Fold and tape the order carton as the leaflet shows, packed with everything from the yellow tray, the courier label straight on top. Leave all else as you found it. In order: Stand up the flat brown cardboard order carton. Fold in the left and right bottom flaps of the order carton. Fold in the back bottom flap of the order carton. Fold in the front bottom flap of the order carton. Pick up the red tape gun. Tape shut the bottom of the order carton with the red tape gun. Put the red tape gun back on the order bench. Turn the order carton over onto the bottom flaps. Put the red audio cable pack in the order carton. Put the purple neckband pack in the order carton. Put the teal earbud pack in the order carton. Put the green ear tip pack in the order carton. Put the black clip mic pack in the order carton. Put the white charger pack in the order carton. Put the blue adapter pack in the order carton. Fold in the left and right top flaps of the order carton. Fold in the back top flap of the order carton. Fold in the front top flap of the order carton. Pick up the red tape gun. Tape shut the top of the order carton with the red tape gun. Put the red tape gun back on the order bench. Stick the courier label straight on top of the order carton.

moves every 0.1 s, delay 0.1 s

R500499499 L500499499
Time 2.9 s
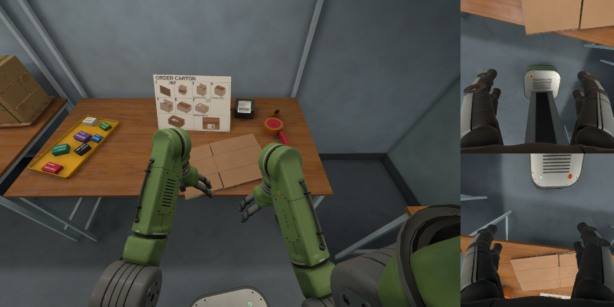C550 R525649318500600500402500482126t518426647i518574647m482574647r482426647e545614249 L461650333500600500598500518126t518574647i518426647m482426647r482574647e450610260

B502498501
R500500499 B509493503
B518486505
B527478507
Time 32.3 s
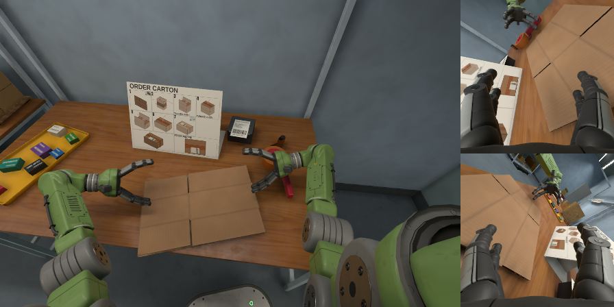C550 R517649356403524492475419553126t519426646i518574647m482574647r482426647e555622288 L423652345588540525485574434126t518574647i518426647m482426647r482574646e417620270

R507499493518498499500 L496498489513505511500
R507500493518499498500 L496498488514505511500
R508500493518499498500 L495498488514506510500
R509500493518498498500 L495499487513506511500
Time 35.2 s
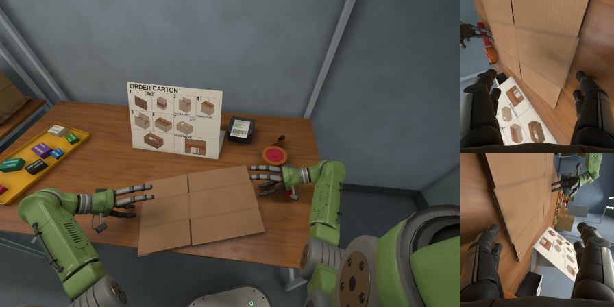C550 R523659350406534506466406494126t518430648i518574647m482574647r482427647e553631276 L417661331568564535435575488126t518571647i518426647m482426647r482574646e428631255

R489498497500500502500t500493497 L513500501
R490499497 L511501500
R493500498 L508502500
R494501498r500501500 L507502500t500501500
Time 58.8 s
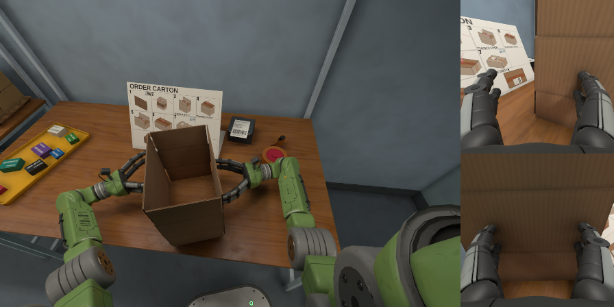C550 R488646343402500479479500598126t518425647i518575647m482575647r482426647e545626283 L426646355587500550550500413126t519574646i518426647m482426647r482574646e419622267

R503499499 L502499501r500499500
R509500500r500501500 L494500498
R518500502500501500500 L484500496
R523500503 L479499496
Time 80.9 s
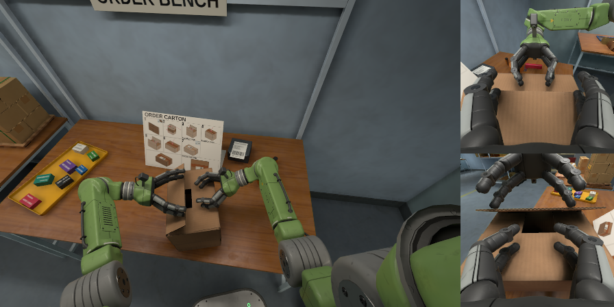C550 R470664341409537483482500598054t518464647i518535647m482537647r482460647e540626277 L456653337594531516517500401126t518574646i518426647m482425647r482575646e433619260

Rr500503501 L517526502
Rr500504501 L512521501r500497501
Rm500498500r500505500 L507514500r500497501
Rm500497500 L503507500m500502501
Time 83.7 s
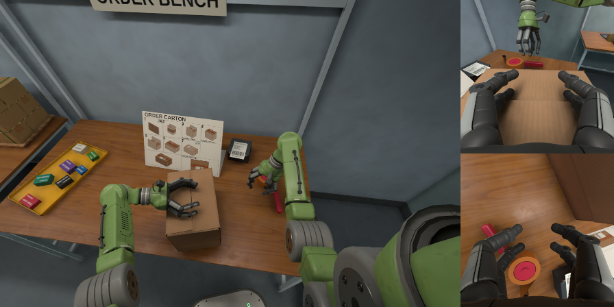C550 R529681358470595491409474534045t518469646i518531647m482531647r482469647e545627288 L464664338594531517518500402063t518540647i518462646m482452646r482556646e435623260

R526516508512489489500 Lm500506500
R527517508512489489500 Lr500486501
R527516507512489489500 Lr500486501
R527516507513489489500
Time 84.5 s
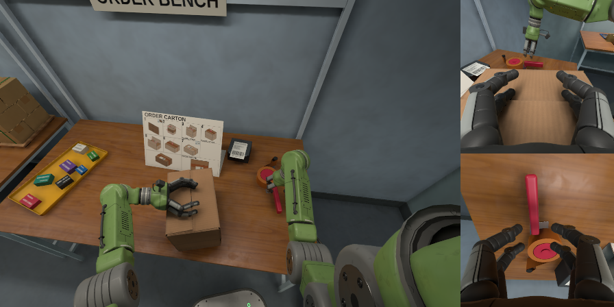C550 R552695366498598520400499497045t518469646i518531647m482531647r482469647e546637278 L464664338594531517517500402061t518538647i518462646m482453646r482553646e435623261

R500500500 Lt500488498i500518497m500519499r500480500
Lt500478494i500531491m500535494r500464496
Lt500478493i500531489m500541490r500456492
Lt500513502i500483503m500497501r500492500
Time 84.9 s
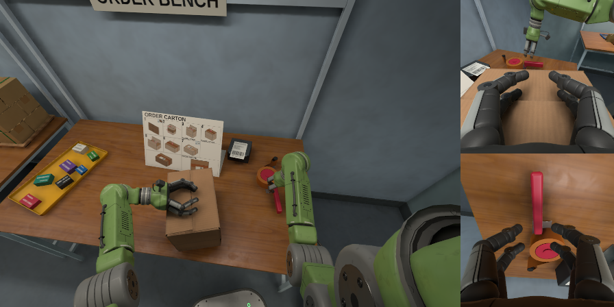C550 R553695366499598521400500496045t518469646i518531647m482531647r482469647e546638276 L464664338594531517517500402020t518521643i518485641m482473644r482537646e435623261

Lm500480505
Lt500518504m500473505r500514503
Lm500477503r500515503
Lm500479501r500516502
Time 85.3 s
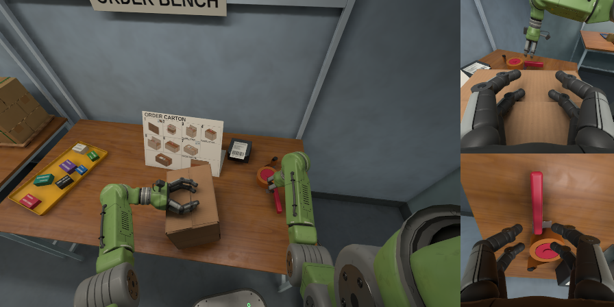C550 R553695366499598521400500496045t518469646i518531647m482531647r482469647e546638276 L464664338594531517517500402057t518537646i518464646m482468646r482529645e435623260

R500506499 Lm500483500r500517502
R499521498 Lr500518501
R499531497 Lm500494499r500517501
R499529498 Lm500497500r500517501
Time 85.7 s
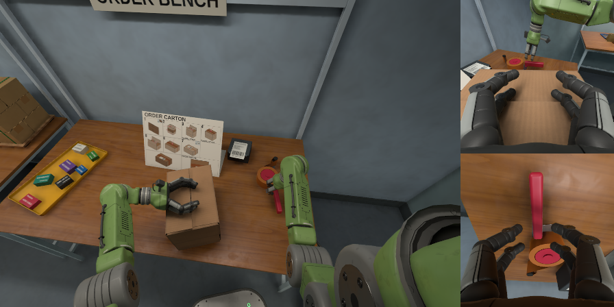C550 R553701365499598521400500496045t518469646i518531647m482531647r482469647e546638276 L464664338594531517518500402060t518538646i518462646m482453647r482534646e435623260

R499523498 Lm500499500r500516501
R499520499 Lm500501500r500516501
R499516499 Lm500502500
R500508499 Lm500503500
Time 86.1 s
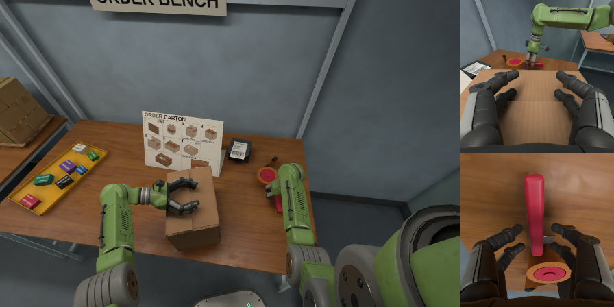C550 R552712365499598521400500496045t518469646i518531647m482531647r482469647e546640276 L464664338594531517518500402060t518538646i518462646m482455647r482539647e435623260

Lm500503500
Lm500503500
Rt500504500i500495500m500495500r500505500 Lm500503500r500509500
Lm500503500r500507500
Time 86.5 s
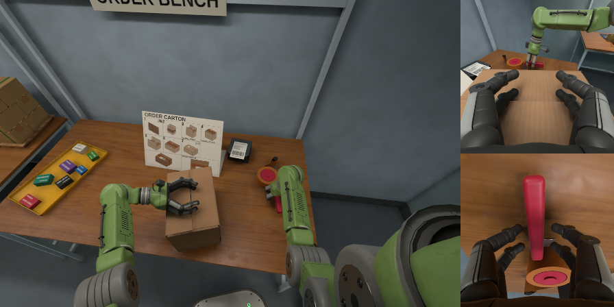C550 R552713365499598521400500496045t518469646i518530647m482530647r482469647e546640276 L464664338594531517518500402060t518538646i518462646m482459647r482542647e435623260

Rt500505500i500495500m500495500r500505500 Lm500504500
Rt500504500i500495500m500495500r500505500 Lr500505500
Rt500504500i500495500m500495500r500505500 Lm500504500
Rt500504500i500495500m500495500r500505500 Lm500505499r500503500
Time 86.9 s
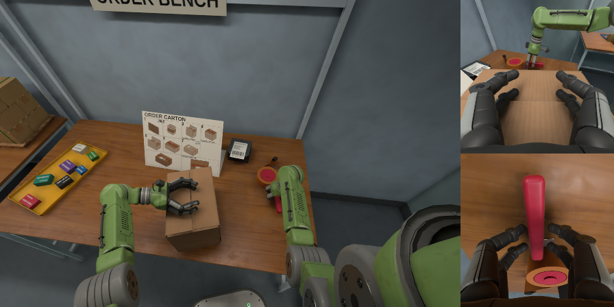C550 R552713365499598521400500496032t518475646i518524647m482524647r482476647e546640276 L464664338594531517518500402060t518538646i518462646m482459647r482543647e435623260

Rt500504500i500495500m500495500r500505500
Rt500504500i500495500m500495500r500505500 Lr500502500
Rt500504500i500495500m500495500r500505500 Lm500505500r500501500
Rt500504500i500495500m500495500r500506500 Lr500500501
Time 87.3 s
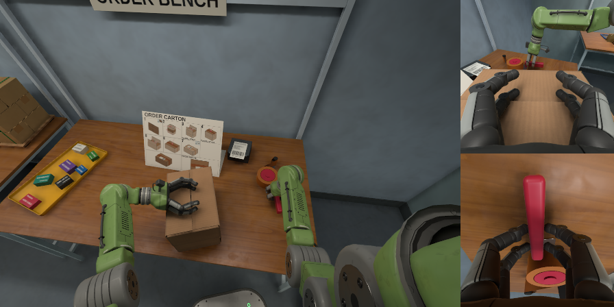C550 R552713365499598521400500496021t518480646i518518647m482518647r482481647e546640276 L464664338594531517518500402060t518538646i518462646m482461646r482542647e435623260

Rt500504501i500499500m500499500r500500499 Lr500499500
Rt500508497i500487495m500487495r500513495 Lm500506500r500498500
Rt500518492i500472486m500472486r500529486 Lr500498500
Rt500527485i500460475m500460475r500540476 Lr500497500
R500499500r500540475 Lr500496500
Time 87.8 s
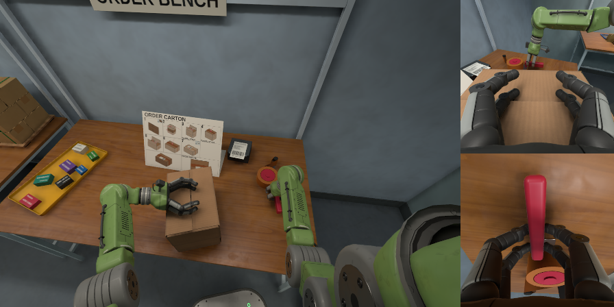C550 R552713365499598521400500496015t518484646i518515646m482515646r482484646e546640276 L464664338594531517518500402060t518538646i518462646m482461646r482542647e435623260

Rr500539476
Lm500507500r500495500
Lr500494500
Lr500493500
Lm500507500
Lr500492500
Lr500492500
Lm500507500r500491500
Lr500490499
hold
R500499500 Lm500508499r500490499
Lr500489499
hold
Lr500489499
R499499500
R499498500500500501500 Lr500488499
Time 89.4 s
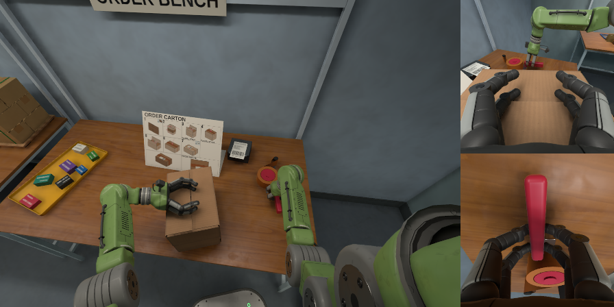C550 R552713365499598521400500496015t518484646i518516646m482515646r482484646e546640276 L464664338594531517518500402060t518538646i518462646m482462646r482540647e435623260

R490486503496503504500
R478471506492507509500 L500506498
R471463508489509512500 L500506498500500500500r500488499
R470460508489510512500e500486528 Lm500506500r500487499
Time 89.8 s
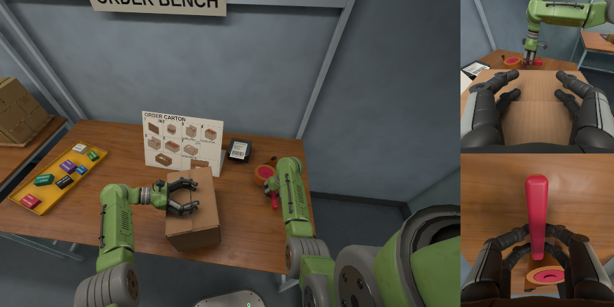C550 R546706366492599513400492504015t518485645i518516646m482516646r482484646e545638280 L464664339594531517518500402060t518538646i518462646m482463646r482540647e435623261

R469460509489510512500e498485529
R467462509488510511500
R466463509488511511500 Lr500487499
R467463509488511511500
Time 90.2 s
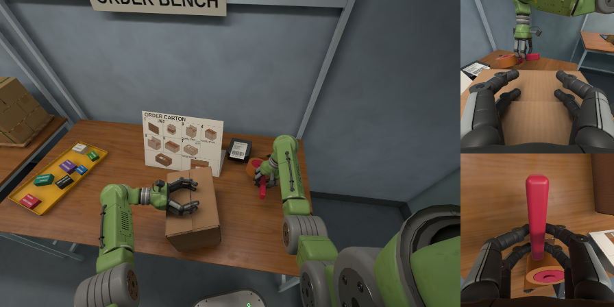C550 R532690369477597497405478522015t518485645i518516646m482515646r482484646e545631293 L464664338594530517518500402060t518538646i518462646m482463647r482539647e435623260

R469463509489511511500 Lm500505500r500486498
R470464508489511511500
R469465508489511511500
R469466508489511510500
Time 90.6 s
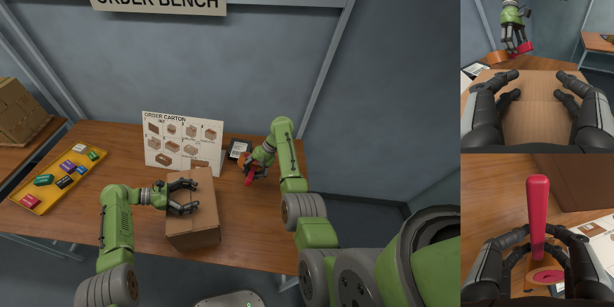C550 R519675372461591485414470542015t518485645i518516646m482515646r482484646e543620304 L464664338594530517518500402060t518538646i518462646m482463647r482538646e435623260

R467467508488511510500
R466468508488511510500
R466468509488511510500 L500506498m500505500
R468466509489511510500
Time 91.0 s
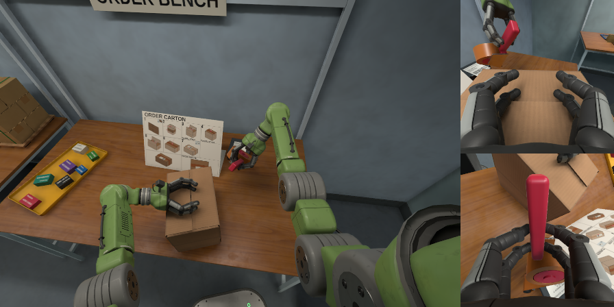C550 R504661375446580476427469561015t518485645i518516646m482515646r482484646e541609312 L464664338594530517518500402060t518538646i518462646m482463647r482538646e435623260

R469464509489511510500 Lr500488499
R470464509489511510500 Lm500504500
R468465509489512510500e494485510
R468468509489511509500e493488509
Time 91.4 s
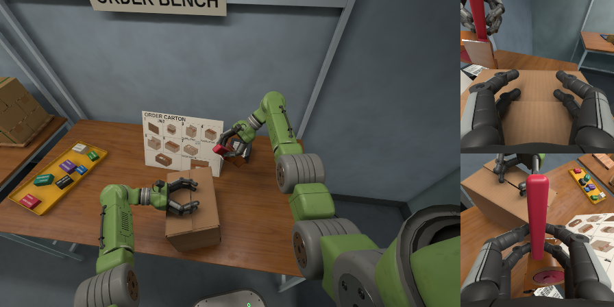C550 R490646379430567473443472577015t518485645i518516646m482515646r482484646e539599319 L464664338594530517518500402060t518538646i518462646m482463647r482538646e435623260

R467470509488511510500e492494510 Le500501501
R466470510488510510500
R466471509488510511500
R466469508489510511500
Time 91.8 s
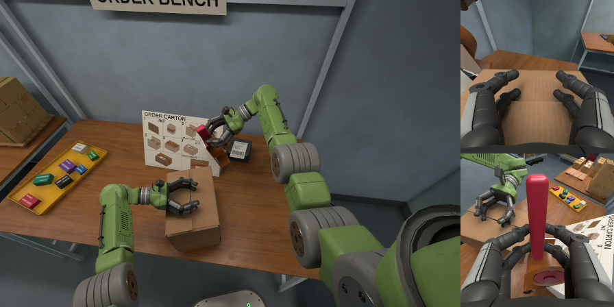C550 R473630384416548474462482591015t518485645i518516646m482515646r482484646e535593324 L464663338594530517518500402060t518538646i518462646m482463647r482538646e435623260

R467471507489510511500 Lm500503499
R467469507489509511500
R467470505488509512500
R469471503488509512500m500461475r500538477
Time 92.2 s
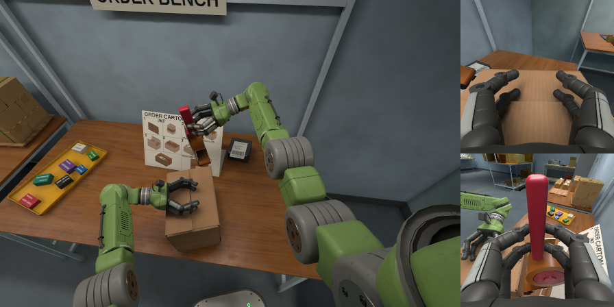C550 R460619387408531478475493597015t518485645i518516646m482515646r482484646e532591325 L464663338594530517518500402060t518538646i518462646m482462646r482537646e435623260

R479480501493506508500 Lm500503500
R492491500 Lr500489500
R500498500500501501500
Re500513501
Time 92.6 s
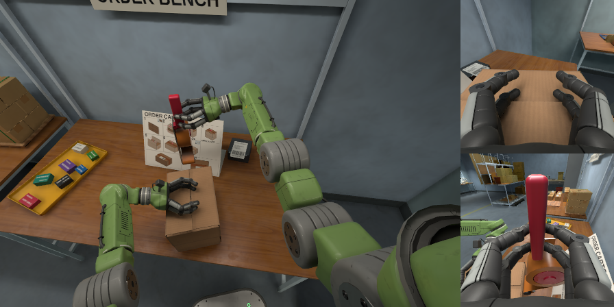C550 R453612388404521483483500598015t518485645i518516646m482515646r482484646e529591323 L464663338594530517517500402060t518538646i518462646m482462646r482537647e435622260

R501500500 Lr500490499
hold
hold
Re499508502 Lr500491499
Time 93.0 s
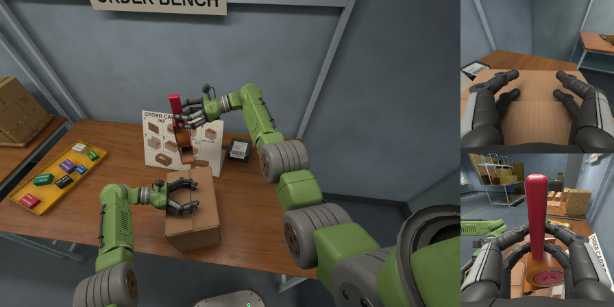C550 R453612388404521483483500599015t518485645i518516646m482515646r482484646e529592323 L464663338594530516517500402060t518538646i518462646m482462646r482537647e435622260

Re499508502 Lm500504500
Re499506502
R500507499 Lm500503501
R500524497502499500500 Lm500503501
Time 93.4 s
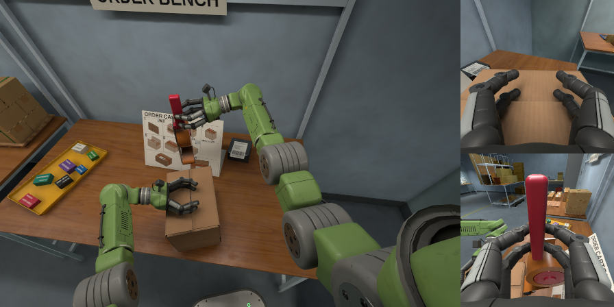C550 R453612388404521483483500599015t518485645i518516646m482515646r482484646e529594323 L464663338594530517517500402060t518538646i518462646m482462646r482537647e435622260

R500538495502499501500
R501538494 Lr500491499
R502528492500500500500 Lr500492499
R503515485498500499500
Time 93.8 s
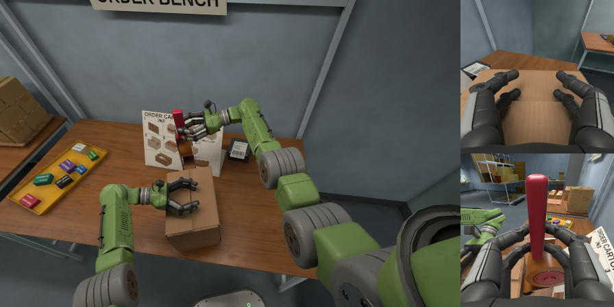C550 R453627385404520482482499598015t518485645i518516646m482515646r482484646e529599323 L464663338594530517518500402060t518538646i518462646m482463647r482538647e435623260

R503504482495500499500e503517483 Lm500502500
R503500485491500498500r500537479e502509490
R502496492490500498500e500500498 Lm500501500
R501490496493500499500i500464478r500533481
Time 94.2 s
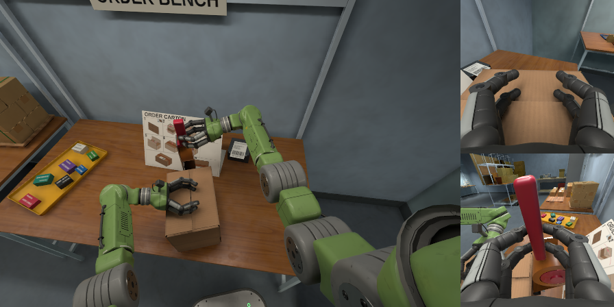C550 R454630380404521481482506598015t517482646i518514645m482519646r482487646e530605317 L464664338594530517518500402060t518538646i518462646m482463647r482538646e435623260

R500483498 Lr500491500
R500479498
R501480497497500500500
R501485495501500500500 Lm500501500
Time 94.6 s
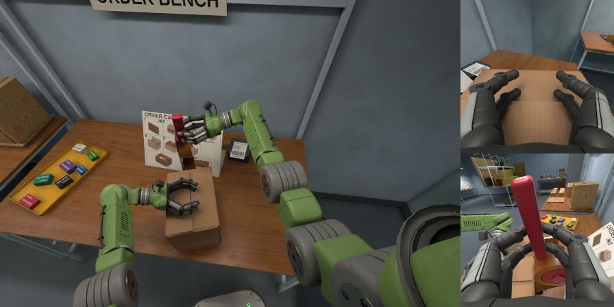C550 R454623379404521481482507598015t517482646i518513645m482519647r482488646e530604316 L464664338594530517518500402060t518538646i518462646m482463647r482538647e435623260

R501490493505500501500 Lm500501500
R501492492507500502500 Lm500500501
R502492492508500502500t502528485 Lm500500501
R502492492508500502500 Lm500501500
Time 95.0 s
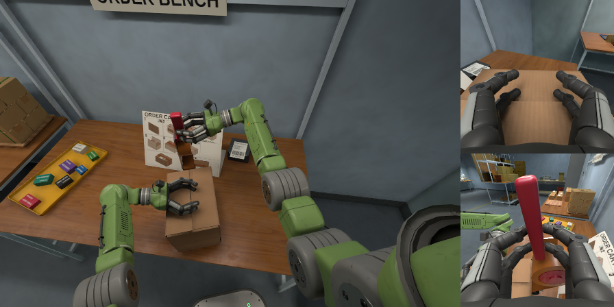C550 R454619377403521484482495598015t517483646i518514646m482517646r482486646e531606312 L464664338594530517518500402060t518538646i518462646m482462647r482537647e435623260

R502492491508500502500m499459474r499535479 Lm500500499r500492499
R502492491509500502500
R503493485511499502500m499461476r499538478 Lr500493499
R506497470514499503500 Lm500501500
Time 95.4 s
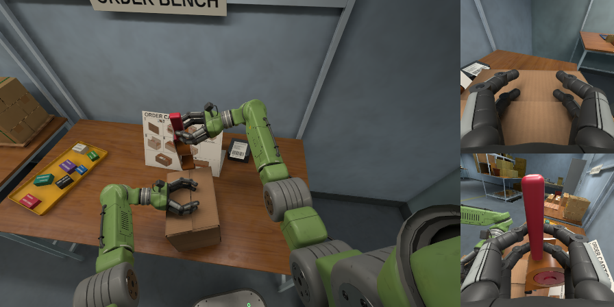C550 R455616373403520487483481597015t519483646i518514646m482515646r482483647e532610308 L464664338594530517517500402060t518538646i518462646m482462646r482537646e435623260

R508502458516500503500
R508506456516500503500 Lm500500501
R507508462511499502500
R505509472502499501500 Lm500500501
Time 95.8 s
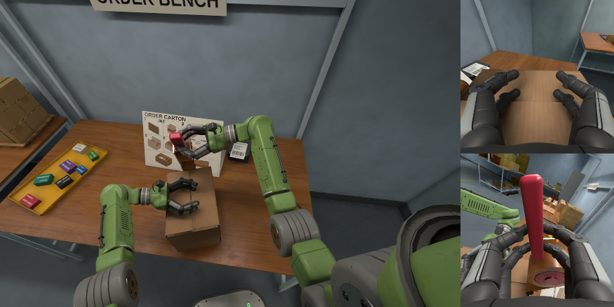C550 R458617355402519492484457589015t519483646i518514646m482515646r482484647e536622287 L464664338594530517518500402060t518538646i518462646m482461646r482537646e435623261

R503508482496499500500 Lr500494500
R502505486 Lr500495500
R502505489 L500503499
R501504494 L500495499m500501500r500495500
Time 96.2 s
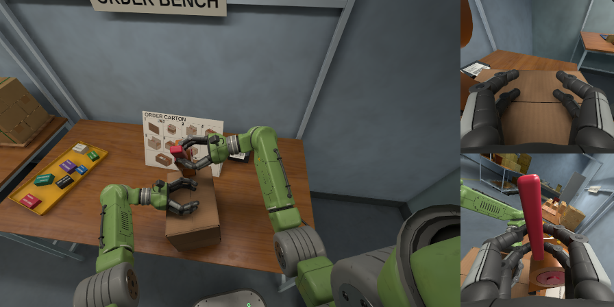C550 R459618349402519491484458589015t518483646i518514646m482516646r482485646e537624282 L464664339594530517518500402060t518538646i518462646m482462647r482537647e435623261

R501504498 L494488498500500503500
L478485496499500509500r500501500
L464490492498500512500r500505500
L458496491
